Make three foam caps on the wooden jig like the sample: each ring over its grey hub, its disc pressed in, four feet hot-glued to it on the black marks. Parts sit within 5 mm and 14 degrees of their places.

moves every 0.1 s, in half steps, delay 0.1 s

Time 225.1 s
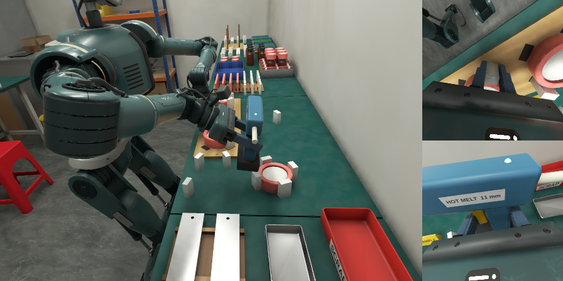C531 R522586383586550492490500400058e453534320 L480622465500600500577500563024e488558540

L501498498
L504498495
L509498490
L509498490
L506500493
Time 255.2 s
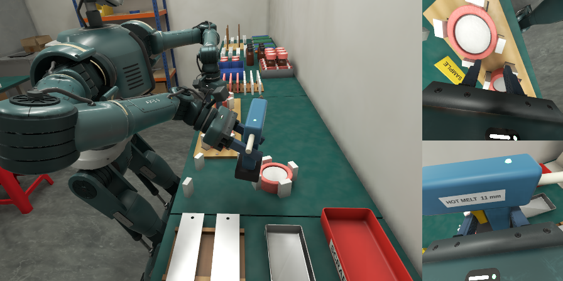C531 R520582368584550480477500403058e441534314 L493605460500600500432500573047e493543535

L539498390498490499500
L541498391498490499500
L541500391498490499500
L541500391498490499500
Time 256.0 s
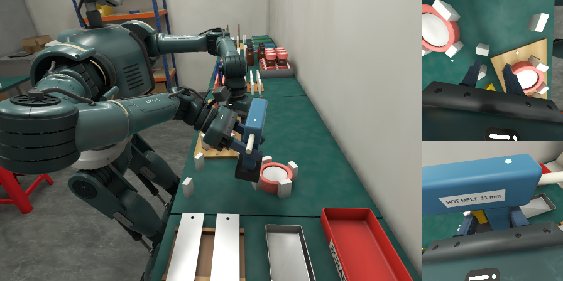C531 R520582368584550480477500403058e441534314 L510604414499600501422499563047e500544489

L514502473498498499500
L506500493
L502500501
hold
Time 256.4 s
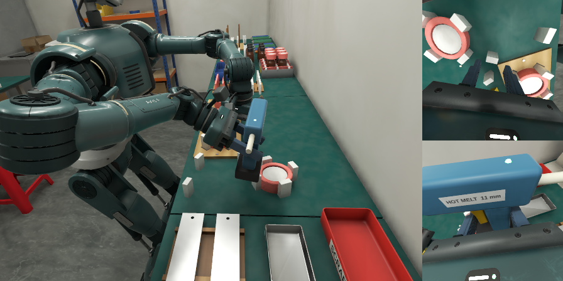C531 R520582368584550480477500403058e441534314 L511604411499600500422500562047e500545485

hold
hold
hold
L502502501
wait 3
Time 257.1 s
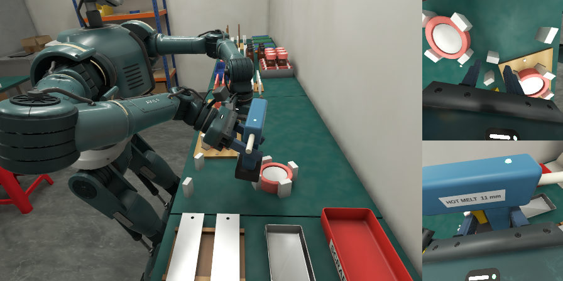C531 R520582368584550480477500403058e441534314 L512604411500600500422500562047e500545485

L499528504
L498558506
L499572504500498500500
L501572502
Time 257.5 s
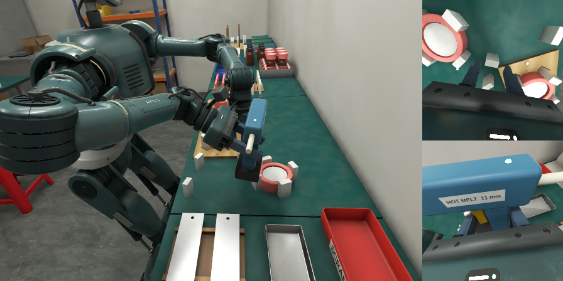C531 R520582368584550480477500403058e441534314 L512615412499600500421500562047e499550485

L500560500
L500544500
L500522500
L500508500
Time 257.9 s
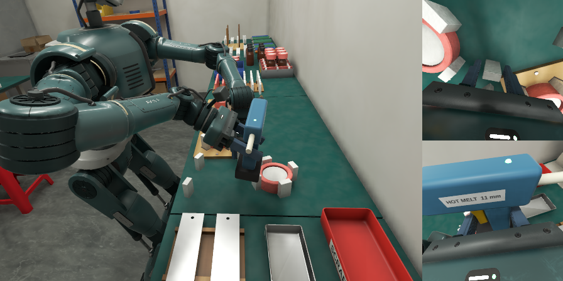C531 R520582368584550480477500403058e441534314 L512625412499600500421500562047e498556484

hold
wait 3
L500498500
L500496500
hold
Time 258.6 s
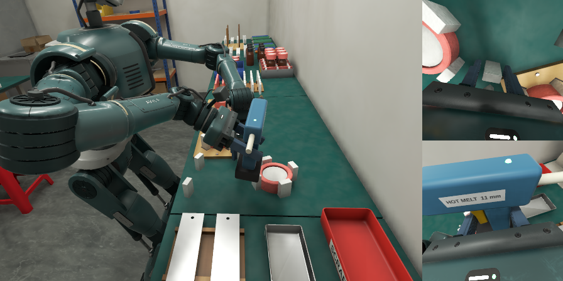C531 R520582368584550480477500403058e441534314 L512625411500600500421500562047e498555484

hold
hold
L500500500501500498496
hold
L498500499
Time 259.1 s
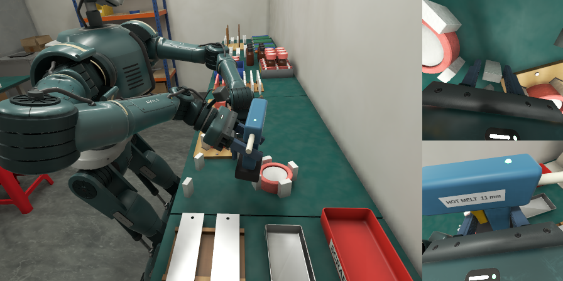C531 R520582368584550480477500403058e441534314 L512624411500600500421500562043e498555484

L498500501500500500496
hold
L500500500500500500496
hold
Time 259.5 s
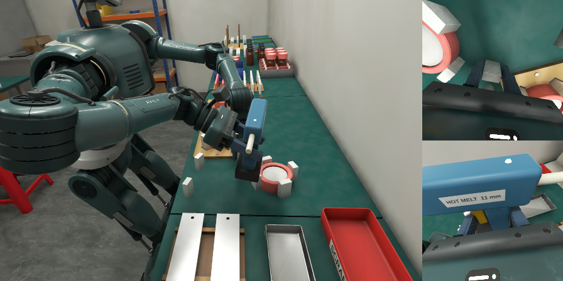C531 R520582368584550480477500403058e441534314 L512624412500600500421500562035e498555484

L500500500500500500496
hold
L500500500500500500496
hold
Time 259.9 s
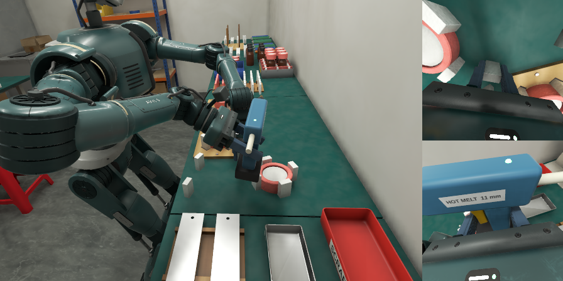C531 R520582368584550480477500403058e441534314 L512625411500600500421500562030e498555484

L500500500500500500496
hold
L500500500500500500496
hold
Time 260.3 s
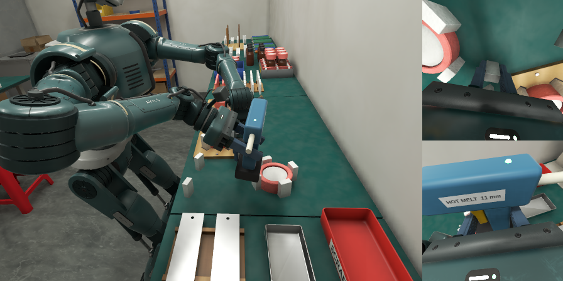C531 R520582368584550480477500403058e441534314 L512625411500600500421500562026e498555484

hold
hold
hold
L498468499
L498434501500504500500
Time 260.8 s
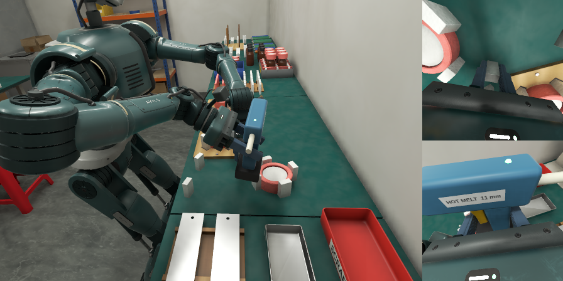C531 R520582368584550480477500403058e441534314 L512624411500600501421500562025e499554484

L503410505500518500500
L506400508500536500500
L507414512500558500500
L510434517500574500500
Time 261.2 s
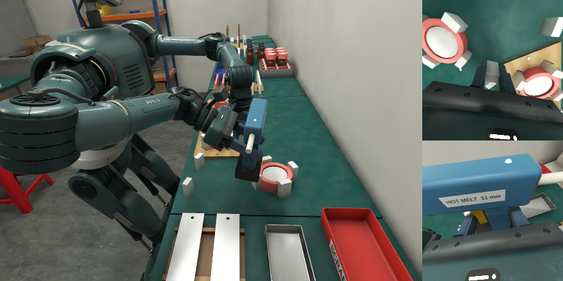C531 R520582368584550480477500403058e441534314 L513604413500600500435500576025e500543487

L512450518500578500500
L512456518501580498500
L512460518501580498500
L512458518500580500500
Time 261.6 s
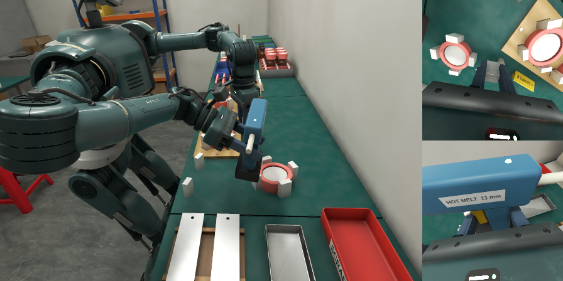C531 R520582368584550480477500403058e441534314 L515593417500600500490500599025e500538491

L514458518500582500500
R500500506 L514458518501580498500
R503506532500492500500 L512460518501580498500
R506512560500484500500e544492521 L512460518501580498500
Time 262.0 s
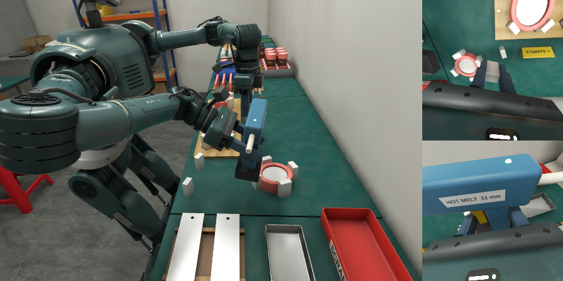C531 R521583369585550481478500403058e444534315 L518583421500600500550500587025e500534494

R507514571500482500500e551492525 L512458518501580498500
R505514562500484500500e544498523 L512458518501580498500
R503508534500490500500 L510460515501582498500
R499500510 L510460509500580500500
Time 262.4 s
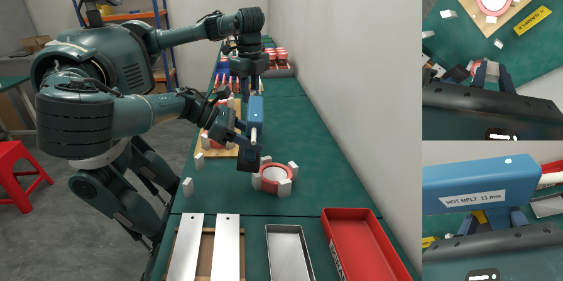C531 R522586383586550491490500401058e453534320 L521574424500600500591500542025e500530496

L508462494500572500500
L506468479501560498500
L501484467501536498500
R500498500 L498496464
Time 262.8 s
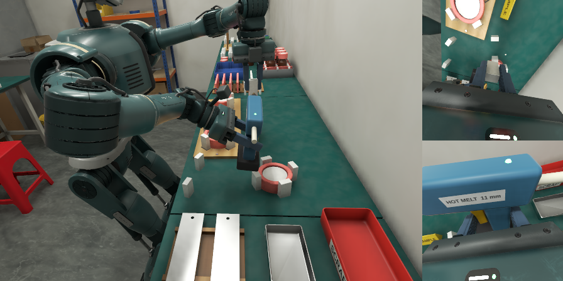C531 R522586383586550492490500400058e453534320 L523567422500600500600500493025e499527491

L498500477500502500500
hold
hold
L498500499
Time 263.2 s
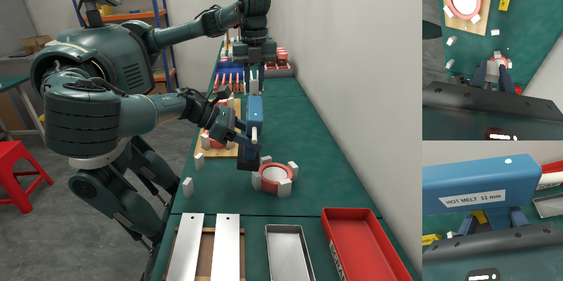C531 R522586383586550492490500400058e453534320 L522567418500600500600500490025e499527488

R500498500500500500490
hold
R500498500502500501490
R498498499500500500490
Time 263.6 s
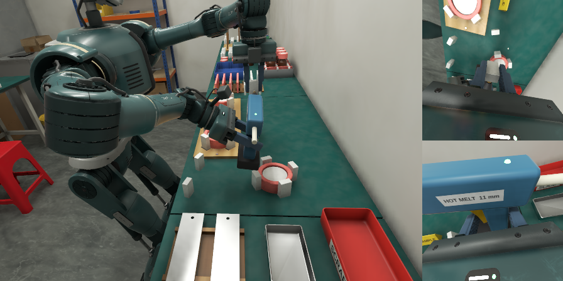C531 R522586383586550492491500400052e453534320 L522567418500600500600500491025e499527488

R498496499501500498490
R499498502501500498490
R499498502500500500500
hold
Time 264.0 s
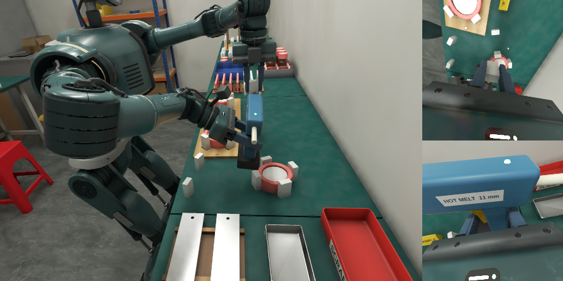C531 R522586383586550492490500400051e453534320 L522567418500600500600500491025e499527488

hold
R498498499500500500508
hold
R500498500500500500508
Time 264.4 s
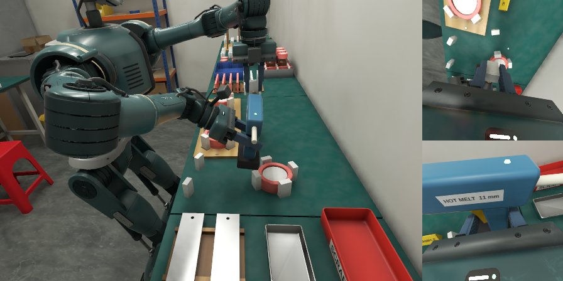C531 R522586383586550492490500400053e453534320 L522567418500600500600500491025e499527488

R500498500
R500498500502500501508
hold
R498498499501500498508
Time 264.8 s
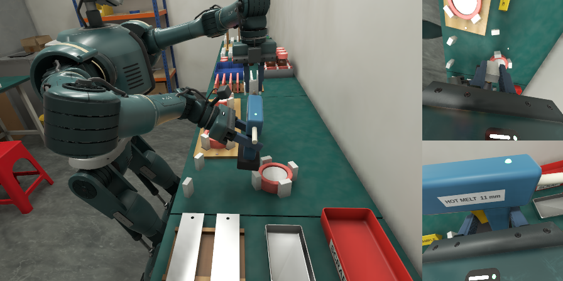C531 R522586383586550492490500400055e452534320 L522567418500600500600500491025e499527488

hold
R498498501500500500508
hold
R500498500500500500508
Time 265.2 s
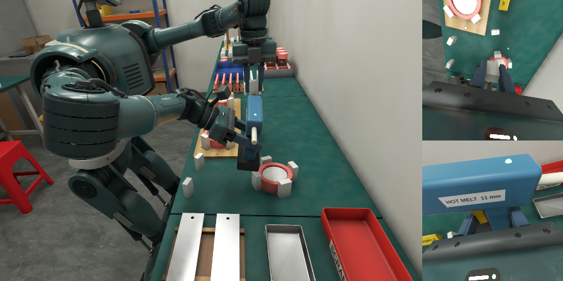C531 R522586383586550492491500400057e453534320 L522567418500600500600500491025e499527488

R500498500 L501500504
L502500530
L502504559500504500500
L498520582500512500500
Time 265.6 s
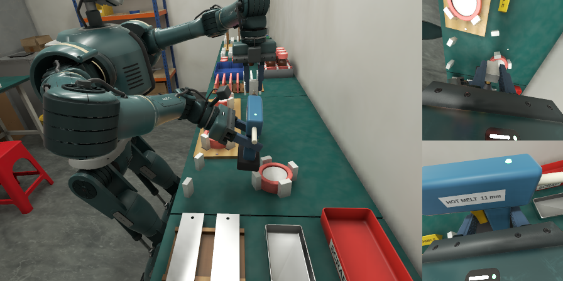C531 R522586383586550492491500400058e453534320 L522567422500600500600500490025e500528494

L491536597500522500500
L488546603500526500500
L486548602500528500500
L483552603502530501500
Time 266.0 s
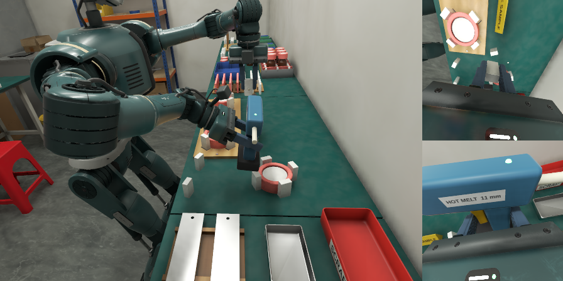C531 R522586383586550492491500400057e452534320 L521575444500600499596499474025e499535518

L484552601502530501500
L486550602500530500500
L486550602500530500500
L485550604502530499500e446518589
